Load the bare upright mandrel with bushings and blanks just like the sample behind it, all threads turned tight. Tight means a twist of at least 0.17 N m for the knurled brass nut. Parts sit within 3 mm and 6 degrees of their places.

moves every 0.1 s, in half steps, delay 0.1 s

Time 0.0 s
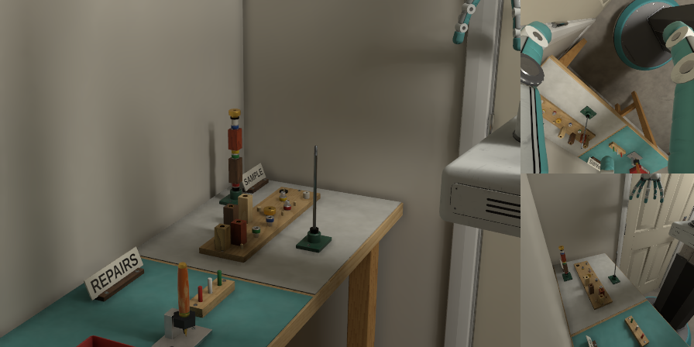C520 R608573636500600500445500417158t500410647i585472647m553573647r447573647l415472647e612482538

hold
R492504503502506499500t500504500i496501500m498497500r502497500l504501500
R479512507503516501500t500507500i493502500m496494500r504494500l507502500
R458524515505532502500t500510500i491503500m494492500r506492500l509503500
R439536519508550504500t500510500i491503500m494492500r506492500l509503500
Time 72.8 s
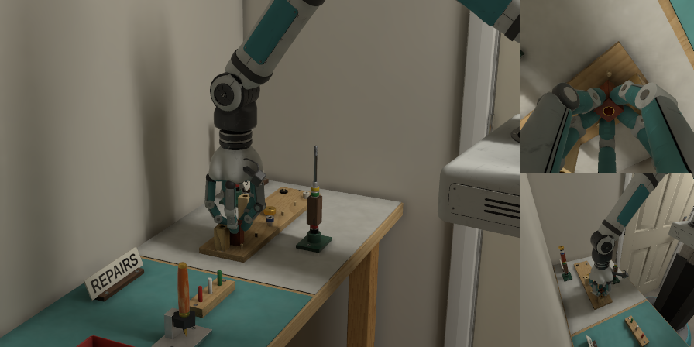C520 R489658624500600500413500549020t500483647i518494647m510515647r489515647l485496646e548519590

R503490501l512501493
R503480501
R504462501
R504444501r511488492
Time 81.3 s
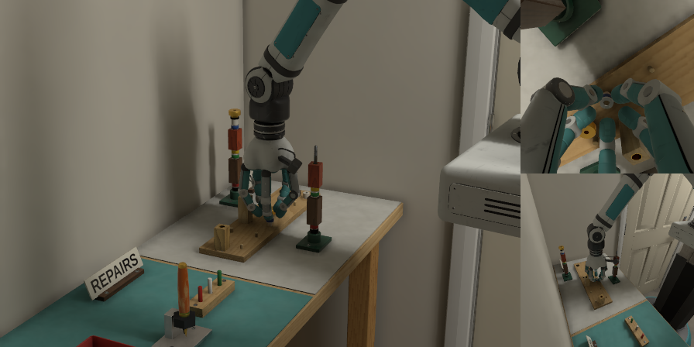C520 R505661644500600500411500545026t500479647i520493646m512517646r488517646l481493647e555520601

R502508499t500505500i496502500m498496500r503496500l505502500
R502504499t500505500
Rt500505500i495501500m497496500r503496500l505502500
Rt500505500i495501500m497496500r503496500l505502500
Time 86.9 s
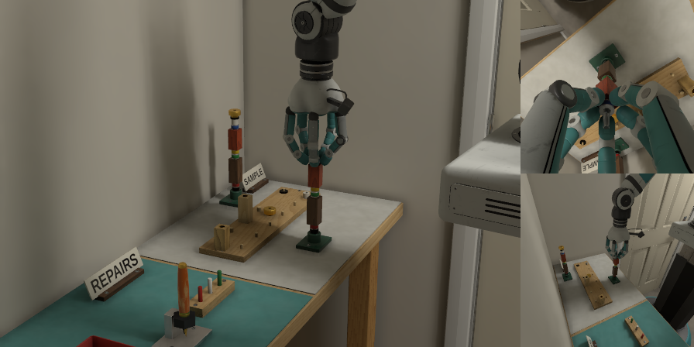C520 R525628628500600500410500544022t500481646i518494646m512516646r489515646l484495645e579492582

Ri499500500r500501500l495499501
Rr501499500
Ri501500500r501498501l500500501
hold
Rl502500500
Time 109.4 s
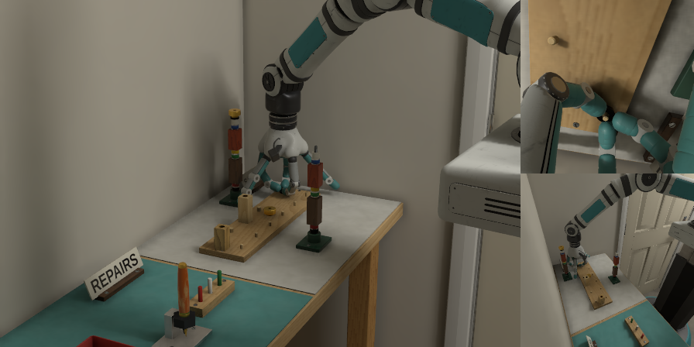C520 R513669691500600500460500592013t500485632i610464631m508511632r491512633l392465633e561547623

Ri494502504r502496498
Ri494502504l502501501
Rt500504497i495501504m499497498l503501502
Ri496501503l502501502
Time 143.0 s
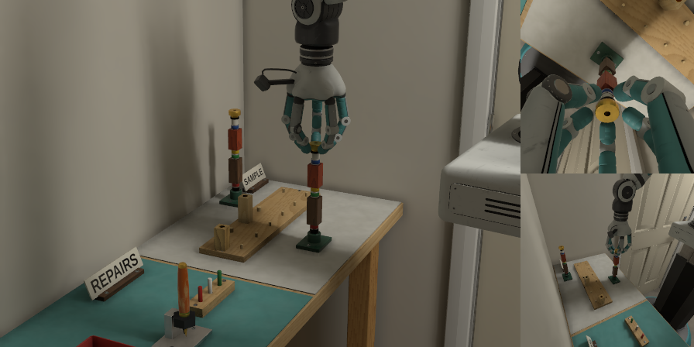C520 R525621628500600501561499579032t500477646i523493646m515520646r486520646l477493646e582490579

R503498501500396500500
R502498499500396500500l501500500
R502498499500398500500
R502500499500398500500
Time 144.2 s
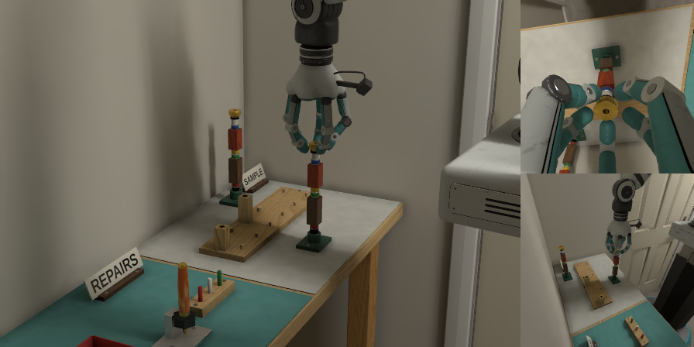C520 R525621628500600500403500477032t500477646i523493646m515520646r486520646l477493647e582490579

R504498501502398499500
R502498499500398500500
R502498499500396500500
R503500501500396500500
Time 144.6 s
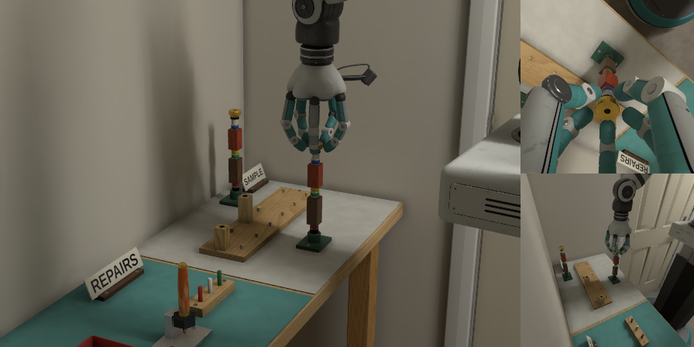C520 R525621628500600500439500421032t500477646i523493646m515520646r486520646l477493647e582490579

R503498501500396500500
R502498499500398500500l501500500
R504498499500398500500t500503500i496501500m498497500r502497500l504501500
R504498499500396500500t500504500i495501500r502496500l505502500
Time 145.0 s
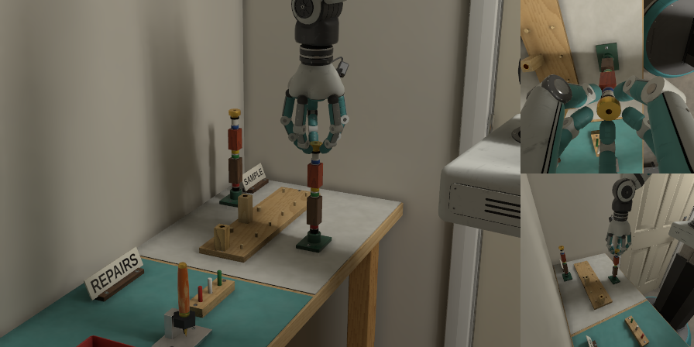C520 R525621628500600500513500401032t500477646i523493646m515520646r486520646l478493647e582490579

R503498501501424502500m497497500r502496500l505502500
R502498499501466502500t500504500i495502500m497497500r503496500l505502500
R502498499500502500500t500504500i499500500m497497500r503496500l505502500
R502500499500526500500t500504501m499498500r503496500l506502500
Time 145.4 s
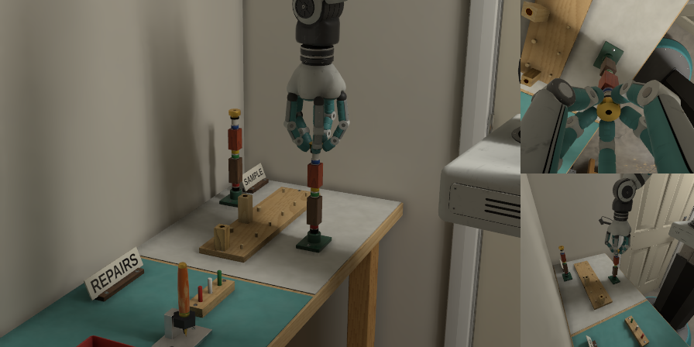C520 R525621628500600500563501422024t500481646i519494647m512517647r488516647l483494647e583490579

R502500499500552500500t500502499i494502497m498496498r503496498l505501497
R504500499500582500500t500506496i487505493m492491494r506491494l511503493
R504500501500600500500t500511493i480507489m488486489r510486489l517504489
R504498501500604500500i482507490m488487491r509487491
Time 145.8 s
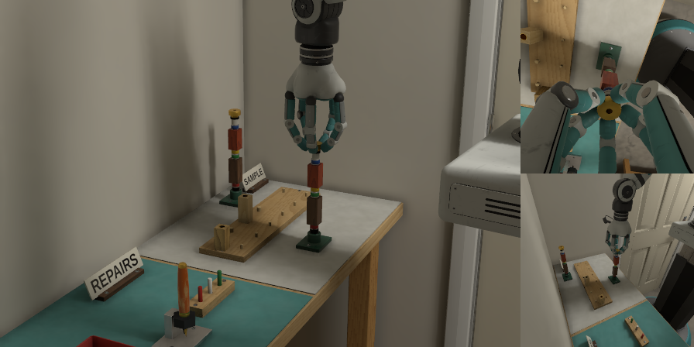C520 R525621628500600501519501402020t500483646i518493647m512515646r490514646l485496647e582490579

R504498499500604500500t500511493i481508489m488487490r510487490l517504489
R504498499501604502500
R504498499501604502500
R501498497498604501500t500511494
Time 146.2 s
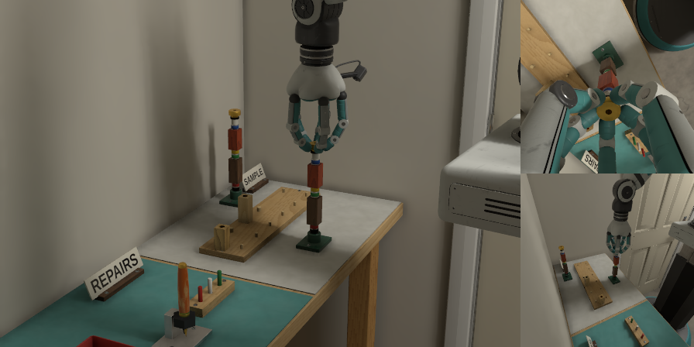C520 R525621629500600501452501412019t500483646i518494647m512514646r490513646l485495646e582490579

R501498497498604501500
R501498497500604500500
R501498497500602500500
R501498497501602502500
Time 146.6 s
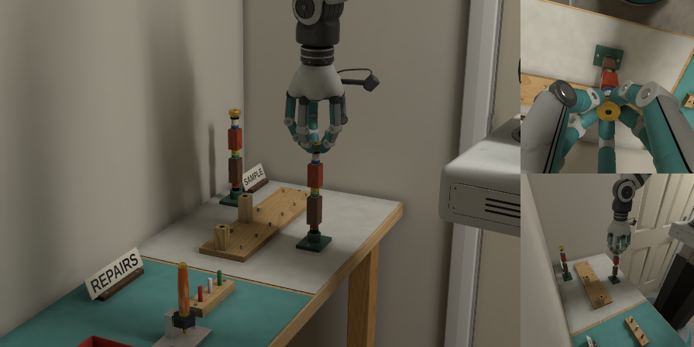C520 R526622629500600500402500481019t500483646i518494647m511514646r490513646l485495646e582490579

R499498498501604502500
R499496498500604500500
R499496498498604501500
R499498498501604502500
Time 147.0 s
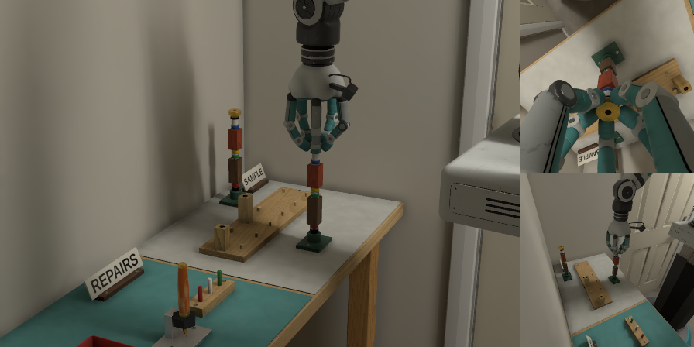C520 R526621629501600500412500548019t500483645i518494646m511515646r489513646l485495646e582490579

R499498498501604502500i482506490m489488491l518504489
R497496499501604502500
R497496499501604502500
R498498501501604502500
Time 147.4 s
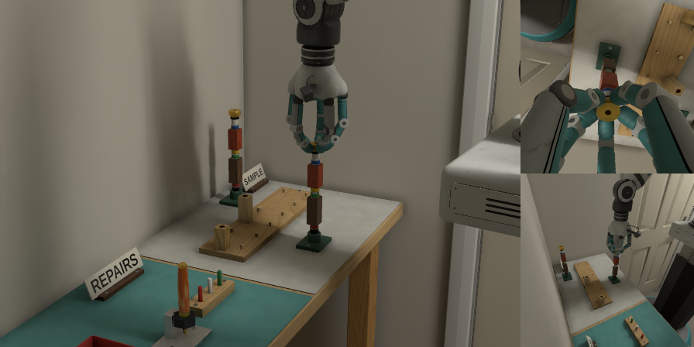C520 R526622628500600500472500596019t500483645i517494646m511515646r489513646l485495646e582490579

R498498501501604502500
R498496501500604500500r512488490
R498496501500604500500
R498498501501604502500
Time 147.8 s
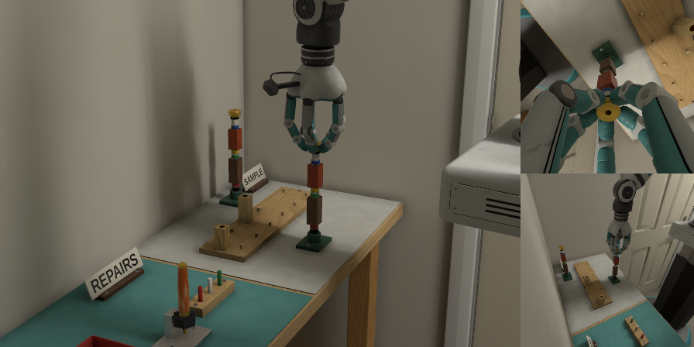C520 R526622628501600500557500582019t500483645i517494646m511515646r489513646l485495646e582490579

R501496502501604502500
R501496502501604502500
R501498502500604500500
R501496502500602500500
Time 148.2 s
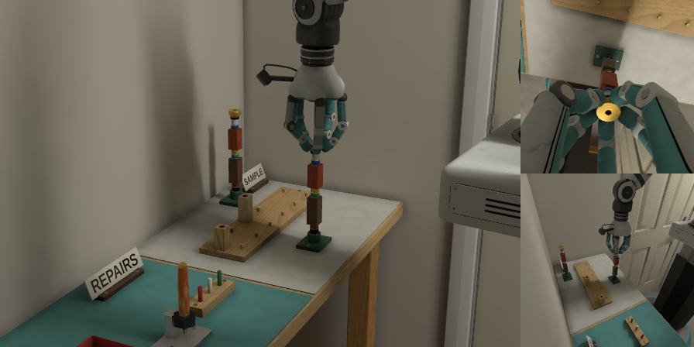C520 R526622628500600500596500527019t500483645i517494647m511515646r489513646l485495646e582490579

R501496502501602502500i482505489r513488490
R501498502501590502500
R503496501500552500500
hold
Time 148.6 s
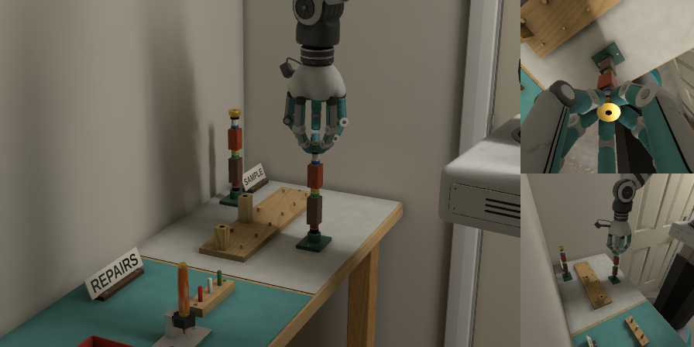C520 R525622628499600500589501455019t500483645i517494646m511515646r489514646l485495646e582490579

R503498501500502500500i483505490r512489491l517504490
Rt500507496i487504493m492491494r510492493l513503493
Rt500505498i491503496m494494496r507494496l509502496
Rt500501499i498501499m499498499r502498499l502500499
R503498501500494500500t500499500i500500499m500500499r500499500l500500499
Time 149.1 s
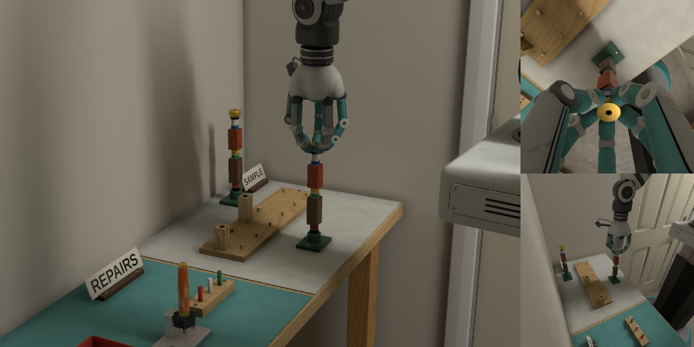C520 R525622628500600500585500448020t500483646i518494647m511516646r489514646l484495647e582490579

R502498499500480500500i500500499m500500499r500500499
R502498499500460500500t500499500i500499500m500500499l500500499
R503498501500432500500i500499500m501500500r500501500l499500500
R503498501500408500500t500497500i503499500m502502500r499503500l497499500
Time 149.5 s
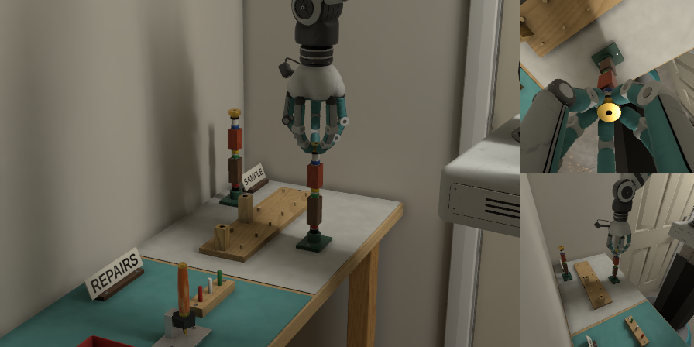C520 R525622628500600500595500469023t500481646i519494647m512518646r487515646l483494646e582490579

R504498501501400502500m502502500l497499500
R504498499500398500500r500503499
R504498499500398500500m500499500
R502500499500398500500t500499500m500499500l497499500
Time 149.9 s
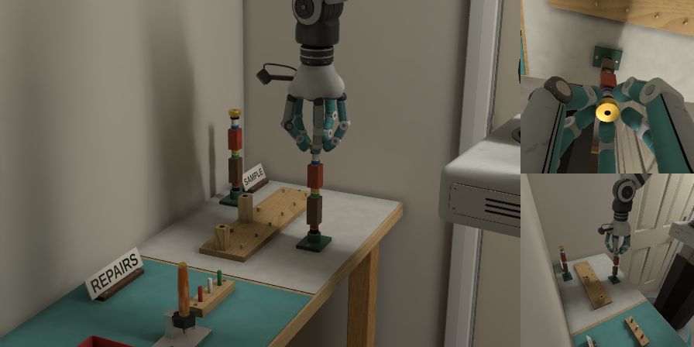C520 R525621628500600500590500543029t500479646i522493647m514519646r487518646l480493646e582490579

R503500501500398500500t500498500m500500501
R502498499500398500500t500498501i501500500r499501501
R502498499500398500500
R504498499500398500500
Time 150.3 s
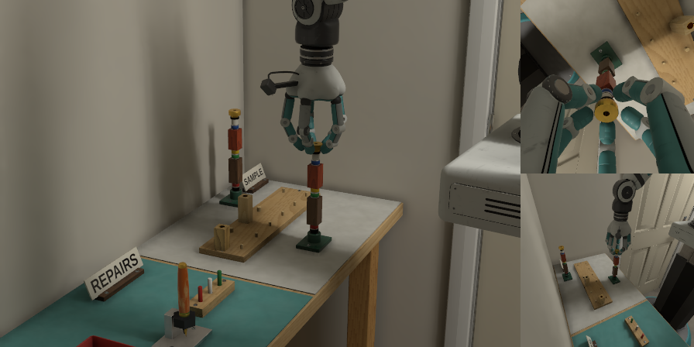C520 R525621628500600500534500594031t500477646i522493647m514519647r486519646l478492646e582490579

R504498501500398500500
R503498501500398500500
R502498499500398500500
R502498499500398500500
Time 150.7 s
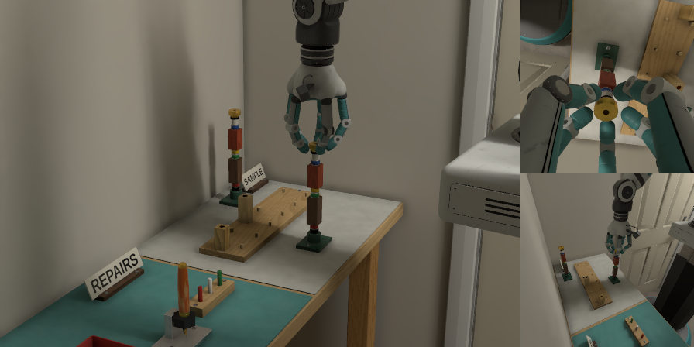C520 R525621628500600500459500591031t500477647i523493647m514519647r486520647l477492646e582490579

R502498499500398500500
R503500501500400500500
R503500501500400500500
R502498499502398499500
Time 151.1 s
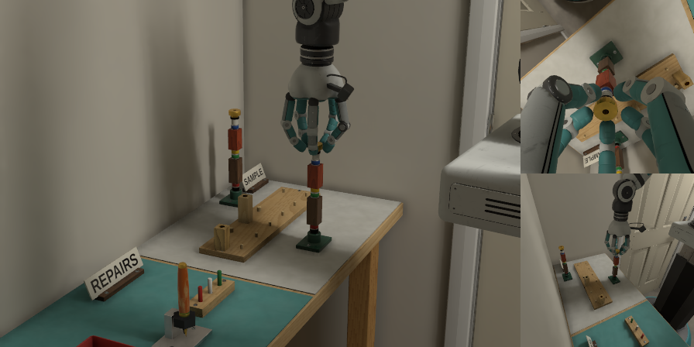C520 R525622628500600500407500537031t500477647i523493647m514519647r486520647l477492646e582490579

R504498499502398499500
R504498499500398500500
R503498501500398500500
R503498501500398500500
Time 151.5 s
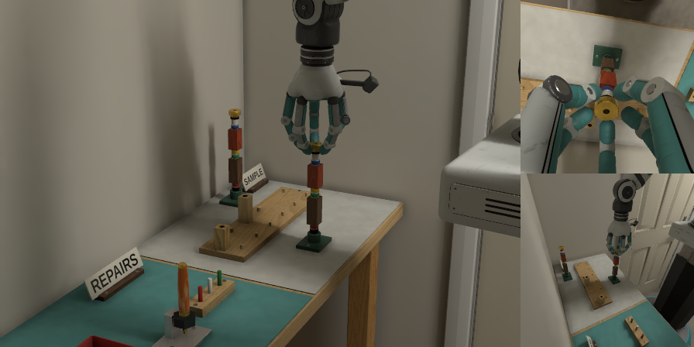C520 R525621628500600500408500461031t500477647i523493647m514519647r486520647l477492646e582490579

R502498499500398500500
R502498499500398500500t500503500i497501500m498497500r502498500l501501500
R502498499500398500500t500505500i495501500m497495500r503496500l504502500
R502500499500410500500t500505500m497495500r503496500
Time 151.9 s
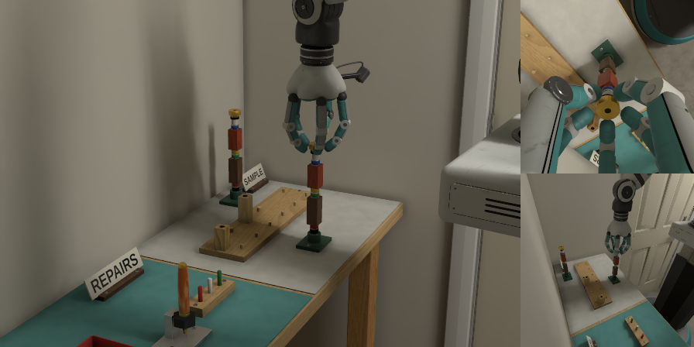C520 R525621628500600500462500407029t500478647i522493647m513518647r486519647l478493646e582490579

R503500501502450499500t500505500i495502500m497495500r503495500l504501501
R503498501502490499500t500500499i499500499m499499499r503495499l504501500
R502498499500516500500t500499499i500500499r503495500l505501500
R502498499501540502500r501499499l506502499
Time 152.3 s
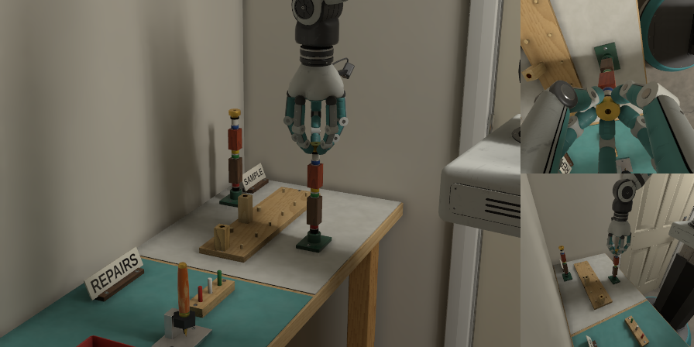C520 R525622628500600501490501400022t500480647i519494647m511516648r489515647l482494647e582490579

R503498501501570502500t500503499i497501498m498496498r502498498l502501498
R504498501500592500500t500508497i489504495m493491495r505492494l508503495
R504498499498600501500t500512495i483506492m489485491r509486491l515504491
R504498499498602501500t500513493i482507490m488484489r511484489l518504489
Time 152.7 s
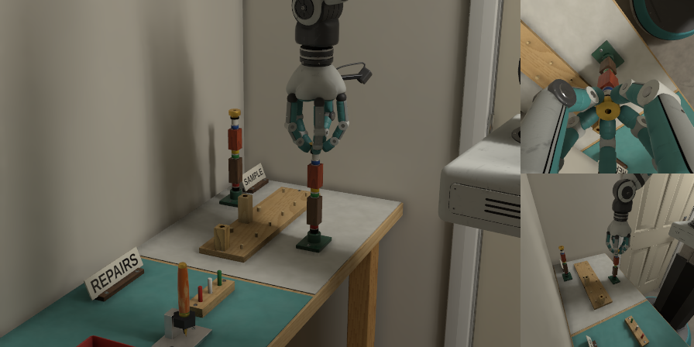C520 R525622628500600500431500427019t500481646i518493646m510514646r490513646l484496646e582490579

R502498499500602500500l518504489
R502498499500600500500m490485490
R502496499501600502500r511486490
R502496499501602502500
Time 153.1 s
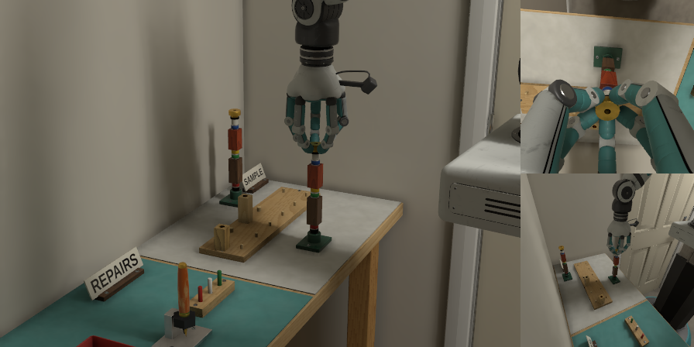C520 R525622629500600500401500486018t500482646i518493646m510514646r491513646l484496646e582490579

R501498497500602500500
R501498497498602501500
R501496497498602501500
R501496497500602500500
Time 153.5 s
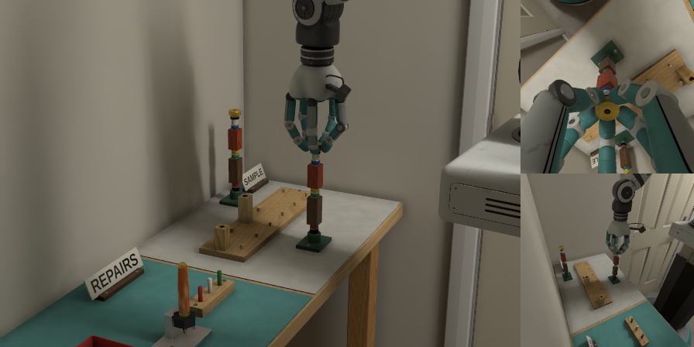C520 R526622629500600500419500559018t500482646i517493646m510514646r491513646l484496646e582490579

R499498498501602502500
R499496498501602502500i484508490r510485490l518502490
R499496498500602500500
R499498498500600500500
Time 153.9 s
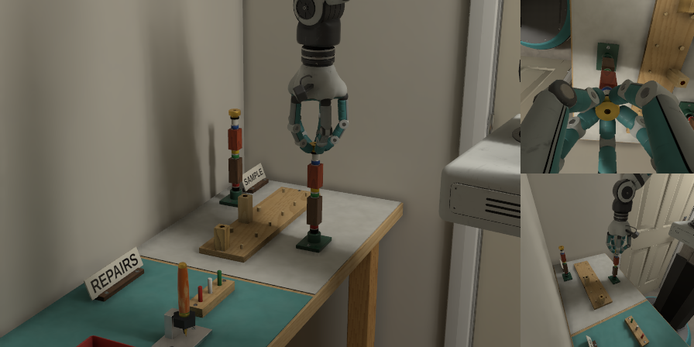C520 R526622629500600500493500600018t500482646i517491646m511513646r492514646l483498646e582490579

R499496498501602502500i485512490m487487489r507483489l519498490
R499496498501604502500i486513491m484489490r504481490l520496490
R499496498501602502500i488514491m482492490r502479489l520492490
R499496498501602502500i490516492m480494490l520489490
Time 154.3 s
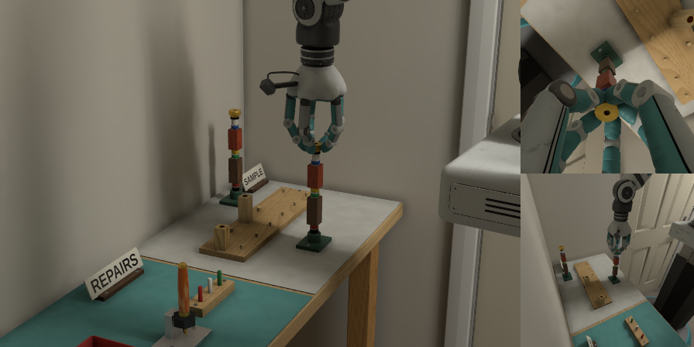C520 R526622629500600500556500583018t500482646i513489645m515509645r496517646l482503646e582490579

R501496497500604500500t500512493i492518492m480496491r499477489l522484490
R501496496500604500500i491515493m481498493r496477490
R502496493498604501500t500513493i492510494m481499493l524487489
R497496492501604502500i492503496m485498494r492479493
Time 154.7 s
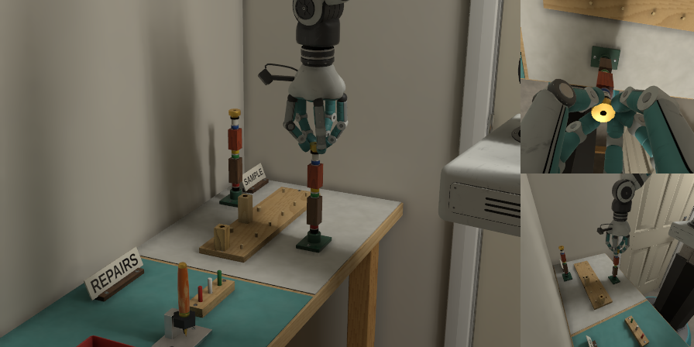C520 R526622629500600500599500511016t500480647i516503644m508512645r499514644l482499646e582490579

R495498498503604501500i491499496m488495494
R494498500501592502500i490498495r495481492
R494498502501554502500i487499493m492491493r497480491l521497489
R497500503500518500500t500516491i483500491m496489494r503482490l519504489
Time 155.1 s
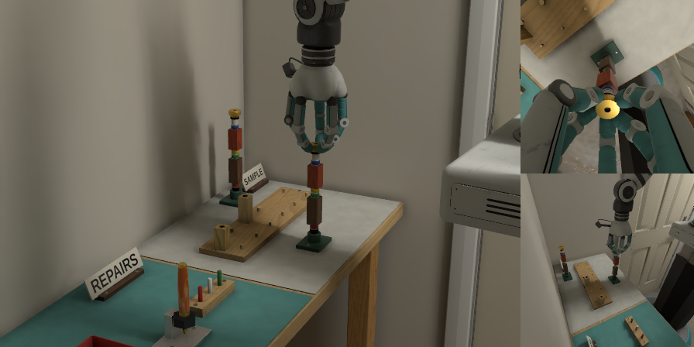C520 R526621628500600500589500454017t500481646i520499646m503516645r488510646l487490645e582490579

Ri481499490m496486492r509488491l516508490
Rt499513493i480498491m495483491r513494494l511512492
R503498501t499512493i480497490m495481490r514496494l510513492
Rt499512493i479496490m496480490r515496494l510513492
Rt499512493i479495490l509514493
Rt499512492i478494489m497479489r516496493l509515492
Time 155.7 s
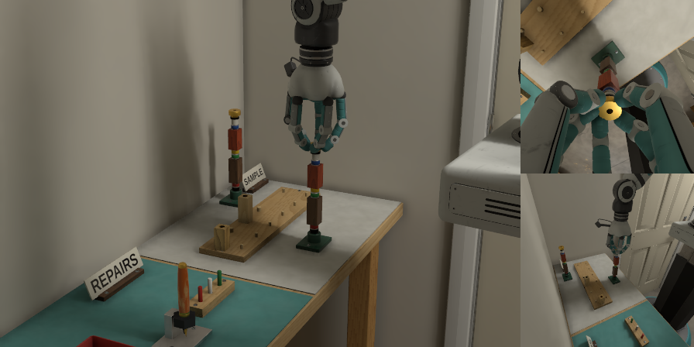C520 R525622628500600500587500451017t500484645i520498646m505518646r486506645l489490644e582490579

Rt499509495i484501493m494486493r509495495l508507495
Rt500503499i495501498m498494498r504499499l503503499
Rt500499500i501503500m499500500r499500500l500499500
hold
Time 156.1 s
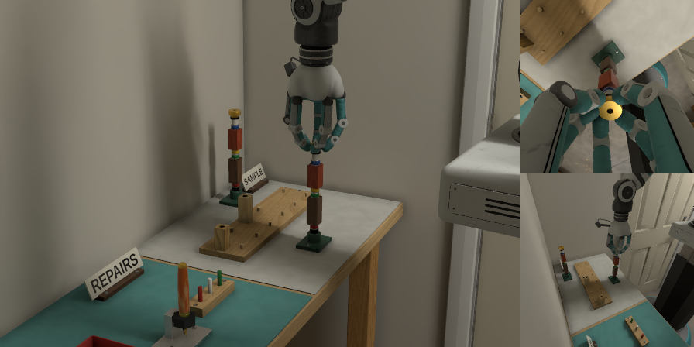C520 R525621628500600500587500451019t500483646i520496647m506519647r485507645l488489645e582490579

Rt500499499i501501499m500500499r500500499l499500499
Rm501500499r500501499
Rt500497500i503500499m502502499r499503499l498499499
Rt500494500i506497500m507504499r497510500l491499500
Rt500494501i505496500m509503500r496512501l488500501
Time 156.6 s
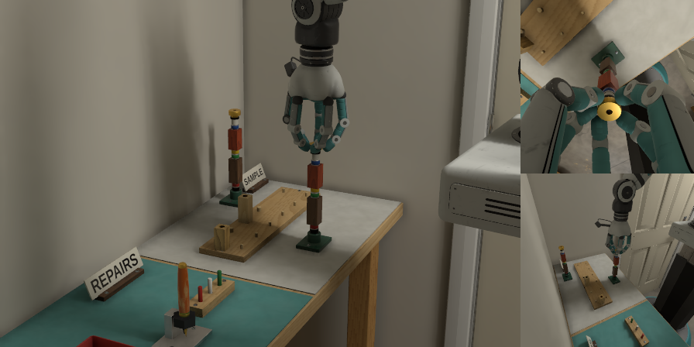C520 R525622628500600500587500451026t500479646i523496646m508521646r483510644l485488644e582490579

Ri502496501m507501501r500511502l491502502
Rt500498501r502506502l495503502
Rr503503501
Rm501499500
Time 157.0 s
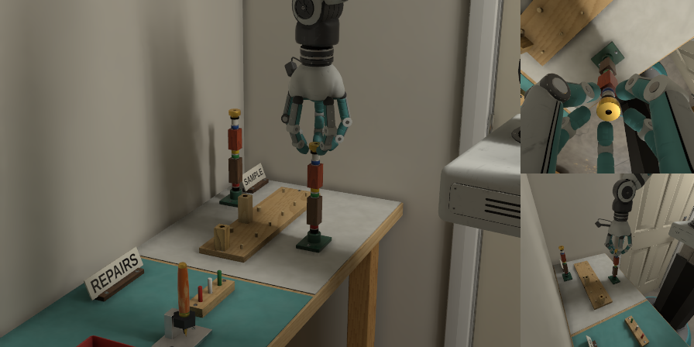C520 R525622628500600500587500451036t500475646i525492647m515522647r483521646l475491647e582490579

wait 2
Ri499500500
R503500501500496500500t500504499i494501498m497495498r504496498l506502498
R503500501500484500500t500501500i498500500m499499500r501499500l501501500
R503498501500466500500t500502499i497501499m498498499r502498499l503501499
R503498501500436500500t500506497i492503496m495493496r505493496l508503496
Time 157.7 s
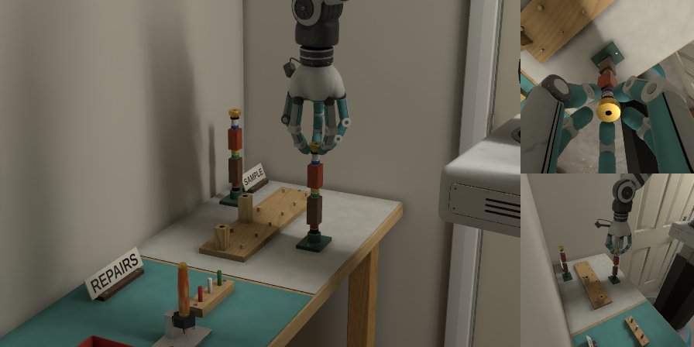C520 R525622628500600500591500459031t500476646i522493646m514519646r486519646l478492646e582490579

R503498501500410500500t500500501i500500501m500500501r500500501l499500501
R504498499500400500500
R502498499500396500500
R502498499500396500500
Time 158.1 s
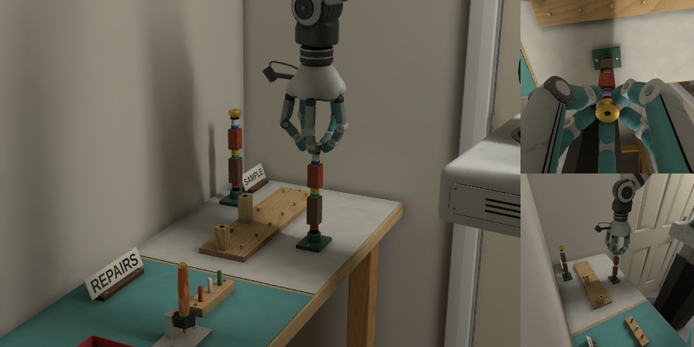C520 R525622628500600500599500515028t500478646i521493646m513518646r487518646l479493646e582490579

R503498501500398500500t500501500i499500500m500499500r501500500l501500500
R504498501500398500500t500505500i495501500m498496500r503497500l504502500
R504498501500396500500t500506500i494502500m497496500r503496500l505502500
R502498499500424500500t500506500i494502500m497496500r503496500l505502500
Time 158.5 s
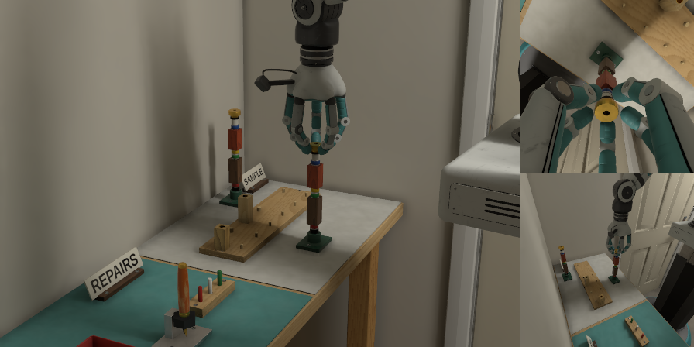C520 R525622628500600501559499580028t500478647i521493647m513518647r487519647l478493647e582490579

R502500499500466500500t500501500i494502500m497496500r503495500l506502500
R503500501498502501500t500500499i499500499m497496500r500499500l501500499
R503500501498524501500t500505498i494501497m497496498r503496497l506502497
R502500499500546500500t500511495i487504493m494491494r508490493l512504493
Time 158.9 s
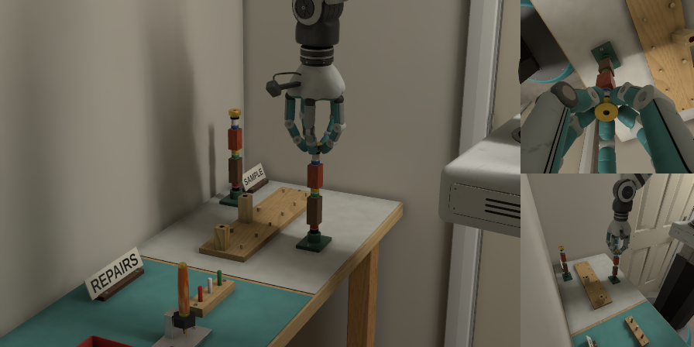C520 R525621628500600500531500595022t500481648i517495648m511515648r488516648l481494648e582490579

R502500499500566500500t500515492i482506489m490487489r511485489l519506489
R504498499500578500500t500513493i484506490m490489491r509485491l518504490
R504498499501580502500t500510495i488506493m490492494r505486493l515501493
R502498499501580502500t500510495i488509492m487494493r504484492l516497492
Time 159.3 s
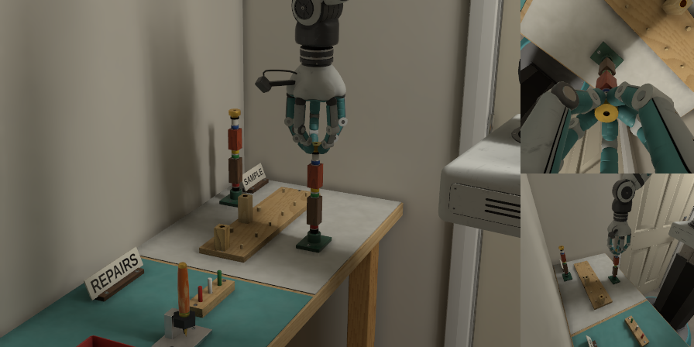C520 R525622628500600500569500572019t500483646i514492646m513511646r492517646l482498646e582490579

R503496501500580500500t500512494i487512491m484494492r502482491l519494491
R504498501500560500500t500513493i487515490m481494490r501479490l521492490
Rt500513493i489517490m480494490r499476489l523495488
R504496499500506500500i489519491m480495491r497476490l522493489
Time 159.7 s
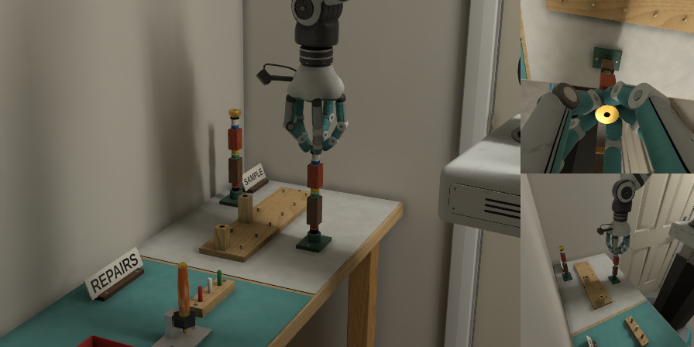C520 R525622629500600500596500526018t500484646i511490646m514509645r496519646l481498646e582490579

Ri490520490m479496491r496475490l523492488
R504496499500502500500i489517491m481494491r498477490l522494489
Rt500506497i493505496m493496497r501490496l511499496
Rt500501500i498497500m502499500r501500500l501501500
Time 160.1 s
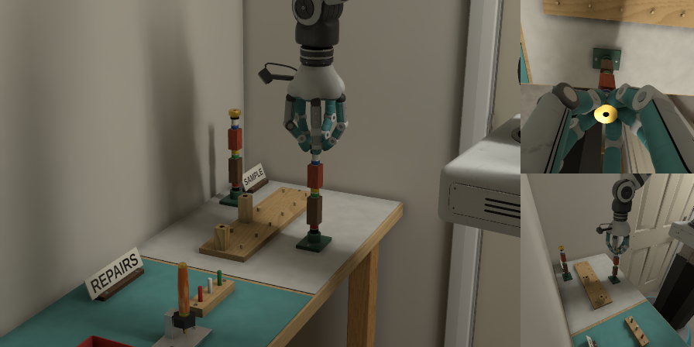C520 R525622629500600500597500524018t500484647i514495646m513510645r496518646l480498647e582490579

R503498497t500500499i499497500r500501500l500500499
Rt500500499i499497499m501501500
Rt500500499i499497498r498500499l500499499
Rt500499500m500502500r498501500l499499500
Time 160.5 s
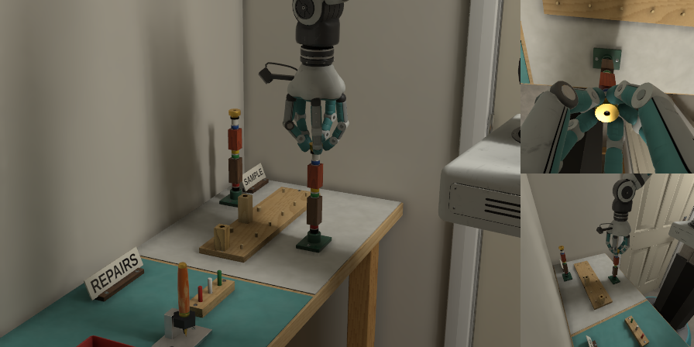C520 R525622629500600500597500524022t500482647i515491647m516510646r497520646l480498646e582490579

Rt500495499i504497499m502506499r494504500l495497500
Rt500491500i510499500m502510500r491506501l494495501
Rt500493500i510501500m501509500r491502501l496495500
Ri507503501m499506501r494499501l499497500
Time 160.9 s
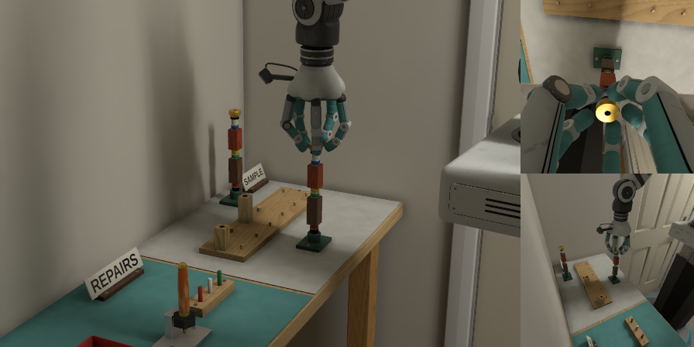C520 R525622628500600500597500524036t500474646i522489646m517519646r488524646l475494647e582490579

Rr497497500
Rl500499500
Ri500501500
Rr499499500
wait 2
R504478499t500498500i502499500m501502500r498502500l498499500
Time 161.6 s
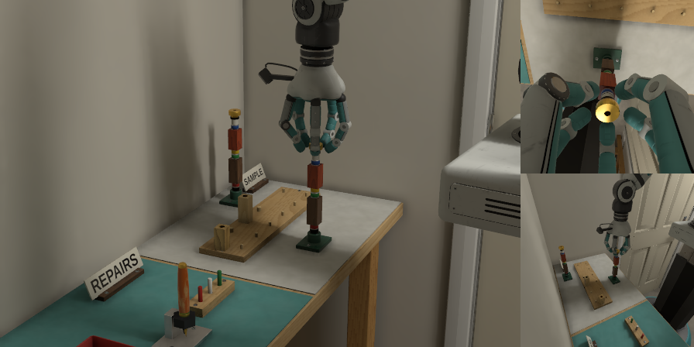C520 R525622628500600500597500524037t500474647i525492646m516521646r484521646l475492647e582490579

R506456498501500502500t500494500i506498500m503505500r497505500l494498500
R509444495508500510500t500491500i509497500m505508500r495508500l491497500
R512444492514500516500t500489500i510497500m506509500r494509500l490496500
R513450489521500522500t500489500i511497500m507509500r493509500l489496500
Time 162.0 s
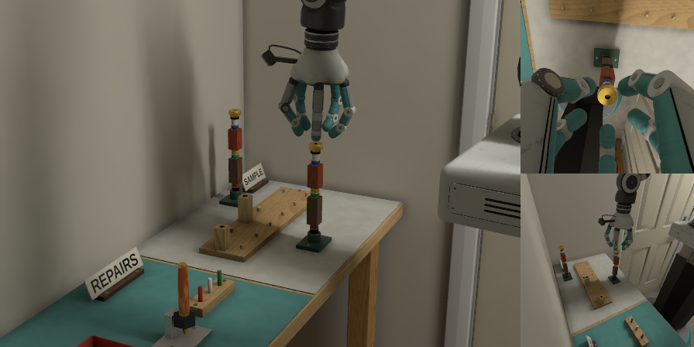C520 R526613628495600504597504524050t500466647i531490646m519527646r481527646l469490647e588487574

R514460491524500526500t500489500i511496500m507510500r493509500l489496500
R517464488524500527500t500489500i511496500m507510500r493510500l489496500
R519462487524500526500t500489500i511496500m507509500r493510500l489497500
R520462485517500519500t500493500
